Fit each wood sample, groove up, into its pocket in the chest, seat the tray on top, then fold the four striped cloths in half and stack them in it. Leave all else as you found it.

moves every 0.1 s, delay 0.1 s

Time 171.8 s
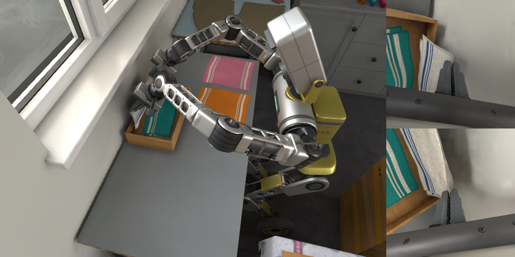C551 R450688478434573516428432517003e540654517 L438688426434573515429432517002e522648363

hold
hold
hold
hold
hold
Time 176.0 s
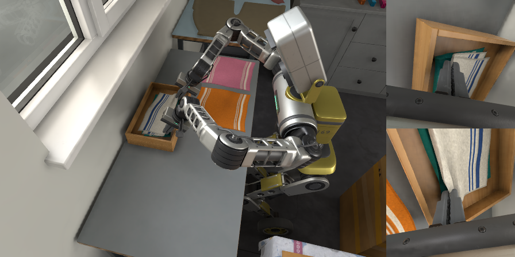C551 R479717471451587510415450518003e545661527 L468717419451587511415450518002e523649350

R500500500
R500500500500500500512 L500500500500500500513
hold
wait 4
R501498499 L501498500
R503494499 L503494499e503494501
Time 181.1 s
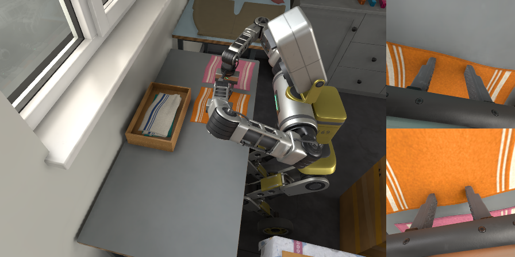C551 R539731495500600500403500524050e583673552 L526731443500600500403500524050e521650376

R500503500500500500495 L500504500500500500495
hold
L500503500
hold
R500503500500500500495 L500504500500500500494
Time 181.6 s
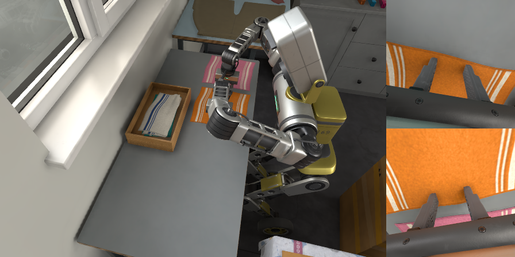C551 R539731495500600500403500524045e583674552 L527731443500600500403500524046e521650376

hold
R500503500500500500497
L500503500
R499503501500500500496 L500503500500500500494
hold
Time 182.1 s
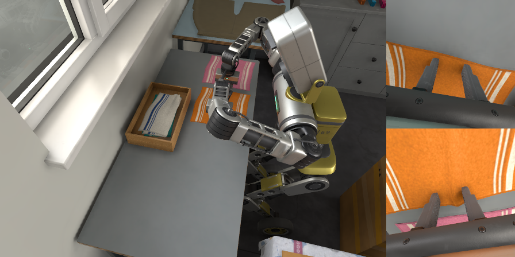C551 R539731495500600501403500524035e583674552 L527731443500600500403500524035e521650376

R499503501500500500494 L499504500500500500495
hold
L499504500500500500497
hold
R500504500500500500495 L499503500500500500496
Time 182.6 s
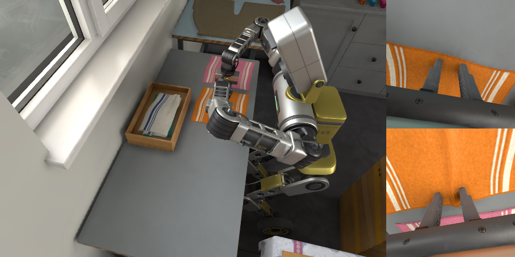C551 R539731495500600500403500524030e583673552 L527731443500600500403500524028e521650376

hold
R500503500500500500494 L499504500500500500494
hold
R499503501499500500494 L500504500499500500494
hold
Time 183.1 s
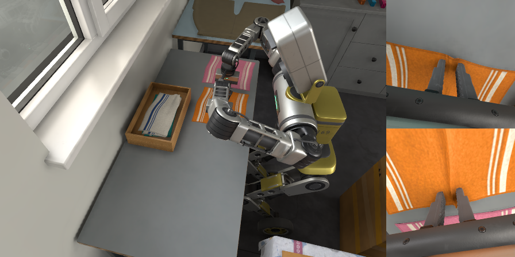C551 R539731495500600500403500524015e583674552 L526731443500600500403500524014e521650376

R499503501500500500493 L501504499500500499493
R499503501500500500493 L500504499500500499493
R501503500 L501504499499500499495
R501503500500501500495
hold
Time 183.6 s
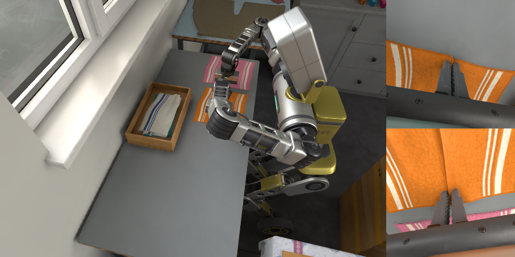C551 R539731495500600500403500524002e583674552 L526731443500600500403500523002e521650376

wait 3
R501504500
hold
hold
R501501500 L501501499
R501497500 L501498499
R501490500 L501491499
R501483500 L500483499
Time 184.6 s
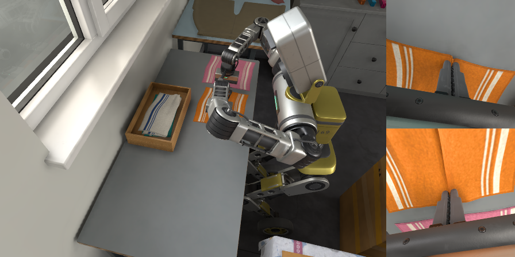C551 R539730495500600500403500524002e583674552 L527730443501600500403501524002e521650376

R500478501 L499477500
R500475501500499499500 L500475500
R500474500 L500474500
R499474500 L500474500
R499475500 L500474500500501500500
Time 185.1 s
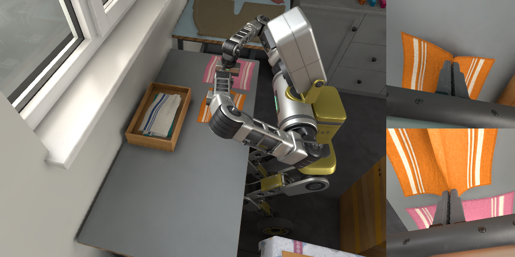C551 R539718495501600500403501523002e583671552 L526718443500600500403500524002e523645374

R500475500 L500474500
R500474500 L499474500500500500500
R499474499 L498475500
R496475498e493487496 L497476498
R493476496 L494476496500500501500
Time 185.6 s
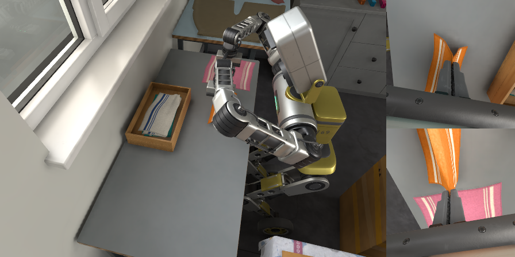C551 R538702495501600500403501523002e581665550 L526703443500600500403500524002e526639371

R487476493501500503500 L488476493501500504500
R482478490502500507500 L482477491502500506500e508488487
R478480488502499509500 L478479488502500508500
R475483486502499509500 L475482486502499509500
R472485485502500509500 L473485485502499510500
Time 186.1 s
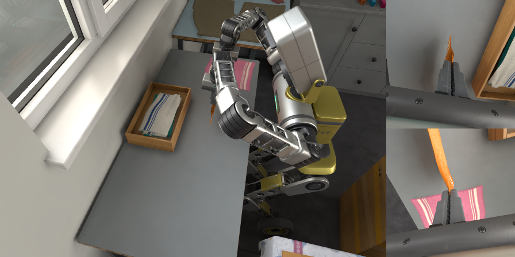C551 R529691489490599502403490523002e572658545 L516691437489599503403489524002e529634364

R472486485502500510500 L472486485502500510500
R472486485502500510500e484485486 L473486485502500509500
R472486485503500509500 L473486485502500509500
R472486485503500509500 L472486485502500509500
R472487486502499510500 L472487486502500509500
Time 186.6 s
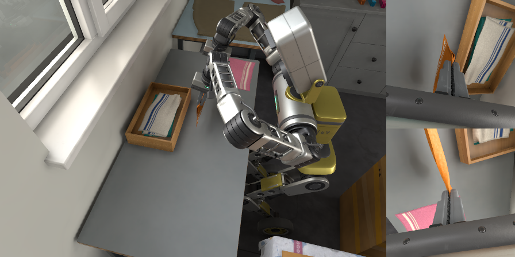C551 R514683481474596507406473522002e562650537 L502683429473596506407472523002e532633355

R470489487502499510500 L471489487502500509500
R469491487502500510500 L469491488503500510500
R469494488502500509500 L468494489503499510500
R469497489502500509500 L468496490502500509500e501502491
R468499491502500509500 L468498491502500509500
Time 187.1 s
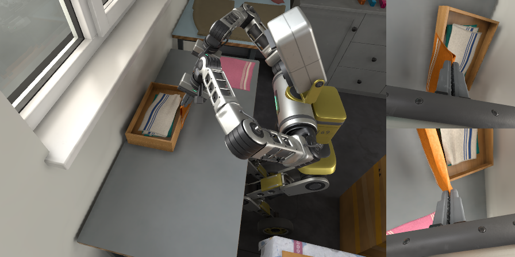C551 R498679474458590510412457520002e555647530 L485679423457590510413456521002e532634349

R467500493502500509500 L468499492502500509500
R467501495502500509500e491499490 L468501495502500509500
R468502497502500509500 L467501498502500509500
R469503500502500508500 L468503501502500508500
R470505503502500507500 L470504503502500507500
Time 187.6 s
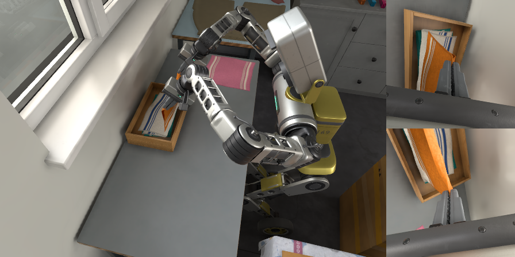C551 R480680471445582513420443518002e549647524 L468679420444582513421442519002e530638348

R470506505501500507500 L471505505502500506500
R471505506501499507500 L471505507502500506500
R472506507501499506500 L472507507501500506500
R474507507501500505500 L474507507501500505500
R476508506 L476508506501500503500
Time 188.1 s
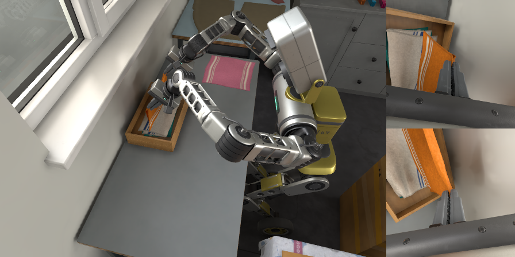C551 R465683475436576514426435517002e545651522 L453683423436575515427434518002e525643353

R478508505501500502500 L478508505501500502500e494506512
R480509505 L480509505
R481509505 L481509505500500501500
R482509504500500501500 L482509505500500501500
R485507504 L485507504
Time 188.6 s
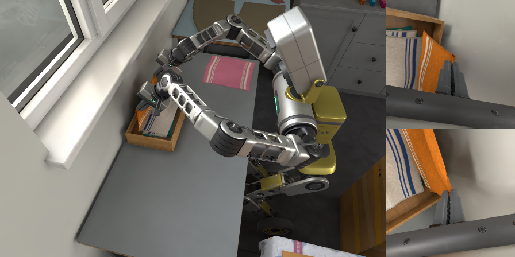C551 R454688477435574515427433516002e541655519 L442688426435574515428433517002e522647360

R490505503 L490504503
R494503501500500501500 L494503502500500501500
R497501500 L497501501
hold
R500500500
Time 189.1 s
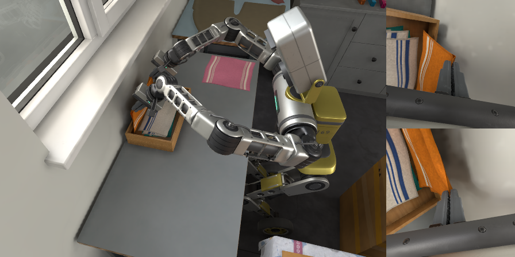C551 R451690478434574515428432516002e540656518 L439689427434573515429432517002e521649362

hold
hold
hold
hold
hold
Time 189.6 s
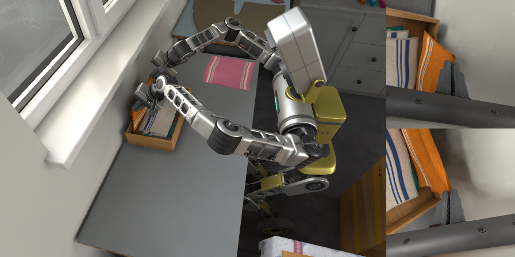C551 R451690478434574515428432516002e540656518 L439689427434573515429432517002e521649362

hold
hold
hold
R501499500 L501500499
R503499500 L502500499
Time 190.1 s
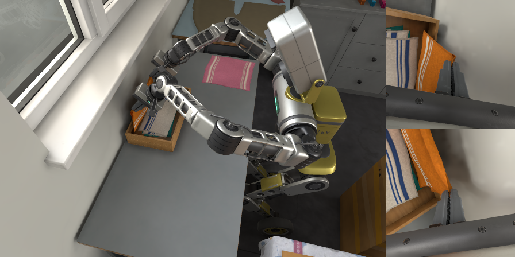C551 R451690478434574515428432516002e540656518 L439689426434573515429432517002e521649362

R505498499 L505499498
R507498498 L507499497500500499500
R509499498500501499500 L508500497
R510501498 L509502497501500499500
R510504498499500499500 L510505497500500498500
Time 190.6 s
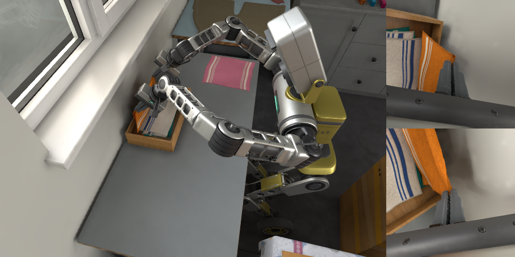C551 R455689477435574516428433517002e541655519 L443689425435574516428433517002e522648359

R510508498499500498500 L511508497
R510510498 L510510498499500498500
R510511497500500498500 L510511497499500498500
R510512497500500498500e503498503 L510512497500500498500
R511513498499500497500e502500503 L511513497500500498500
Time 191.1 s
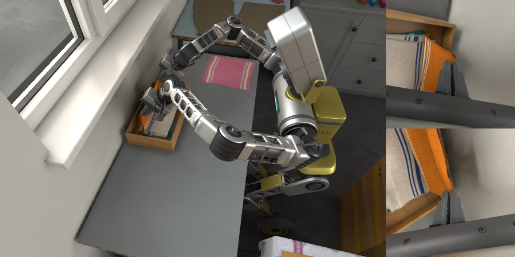C551 R460694476438577515425436517002e542656522 L448694424437576515426436518002e522648355

R511513497499500497500 L511514497499500497500
R511514498499500497500 L511514498499500497500
R511515497499500497500 L511515498499500497500
R511515497499500497500 L511514497499500497500
R511514497500500497500 L511514497499500497500
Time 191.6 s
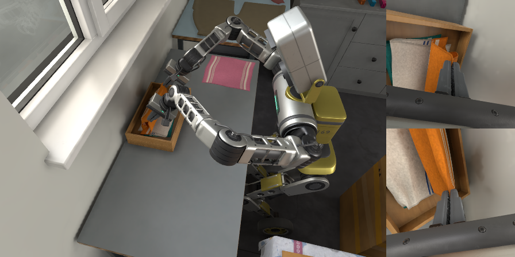C551 R466702474442580513422440519002e543658524 L454702422441580514422440519002e522649353

R511513498500500497500 L511514497500500497500
R511513498499500497500 L511513497500500497500
R511513497499500497500 L511512498499500497500
R511512497499500497500 L510512498499500497500
R511512497500500497500 L510512497499500497500
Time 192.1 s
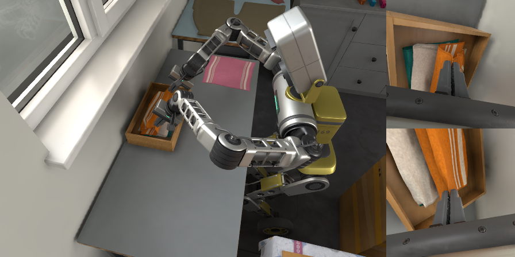C551 R472709473446583512419445519002e544660525 L460708421446583513419444519002e522651351

R510512498499500497500 L510512497499500497500
R510511498499500497500 L511511497499500497500
R510509498499500497500 L511509497499500497500
R510507497 L510507498
R509506497500500499500 L509506498500500498500e502497498
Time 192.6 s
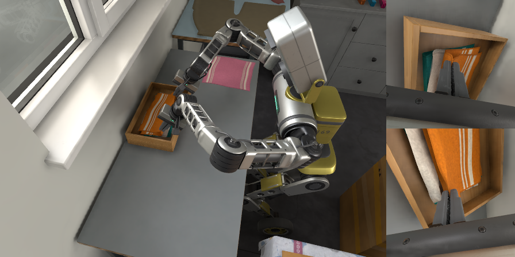C551 R477713472450586512416449520002e544662526 L465713420450586512417448520002e522652349

R508505498500500499500 L508505498
R507503499 L506503498
R504502499500500499500 L504502499
R502501499
hold
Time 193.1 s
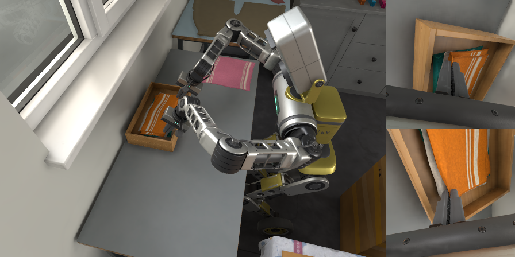C551 R481715471451587512416450520002e544662527 L468715419451586512416449520002e523651348

hold
hold
R500500500500500500513 L500500500500500500513
hold
hold
hold
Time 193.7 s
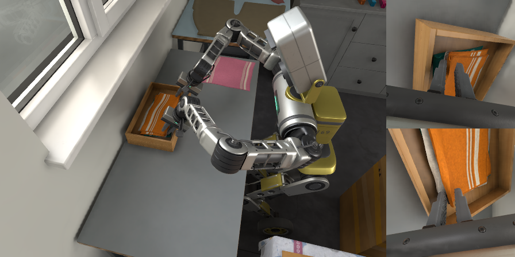C551 R481715471451587512416450520015e544662527 L468715419451586512416449520015e523651348

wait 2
R501498500 L502498500
R503495500 L503495500500500499500
R505490499499500499500 L505490499499500499500
R507486499 L507486498499499498500
R507484499500500499500 L509484498
R508483499500500498535e504489500 L509483499499500498535
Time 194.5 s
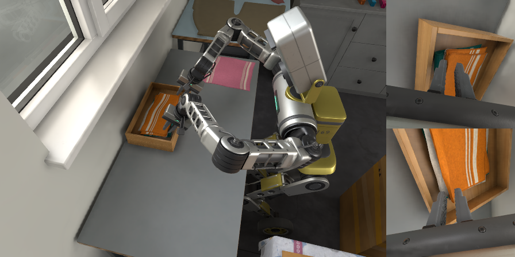C551 R483711471452587511415451520015e546660527 L471711419453587511415451520015e525648347

R508485502499499497500e506491503 L511485502499499497500
R507486508499497496500e509494507 L513486507499497496500
R506490517499494493500 L518490516499494493500
R505494524499491490500 L521494523499490490500
R504497529499489489500 L523497527498489489500
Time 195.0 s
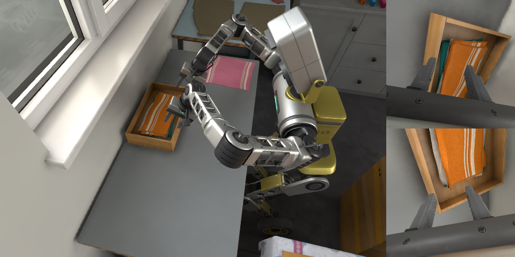C551 R487704475459591507410459515050e551658532 L479704423460591507410459515050e525644354

R503499531499489488500 L524498529498489489500
R503500532499489489500 L523500530499489489500
R502501531499489489500 L522501531500489489500
R501502531500489490500 L521503531501489490500
R500503530501489491500 L520504532501489491500
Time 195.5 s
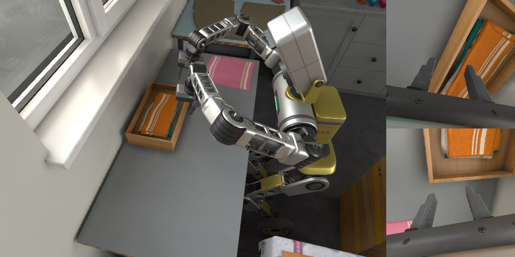C551 R488703492479598499402479496050e556661537 L490703439479598499402479496050e523644372

R500504531502489491500 L520504533501489491500
R500504531502489491500 L520504534502489491500
R500504529502489491500 L519504533502489491500
R500504527502490492500 L517504530501490492500
R500503521501492494500 L513503523501493494500
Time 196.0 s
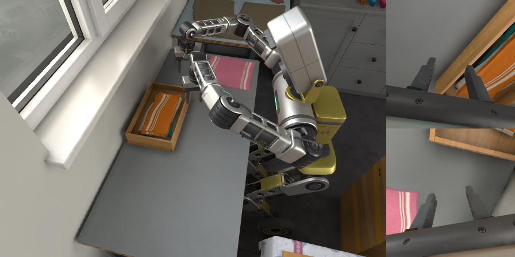C551 R488705508495600499403495476050e555663537 L501705457495600499403495475050e524649390

R500502513501495496500 L509502515501496496500
R499501506
hold
L500500500
hold
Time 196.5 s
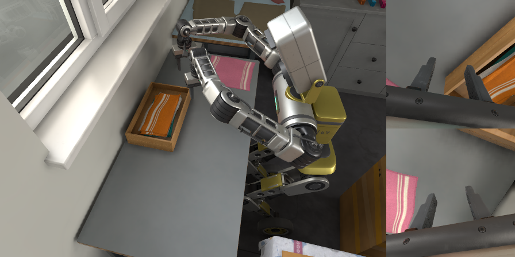C551 R488706513500600500405500470050e555663537 L504706462501600500405500470050e525650393

hold
B500500493
B500500480
R501499501 B500500466
L500500501 B500500453
R501500501 B500500442
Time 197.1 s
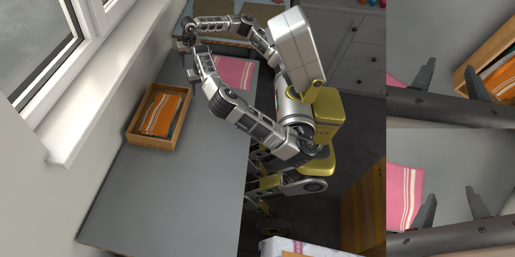C551 R495706521500600500403500477050e561663540 L507706469500600500403500477050e523650398

L501500501 B500500434
B500500428
B500500425
R501500500 B500500424
B500500427
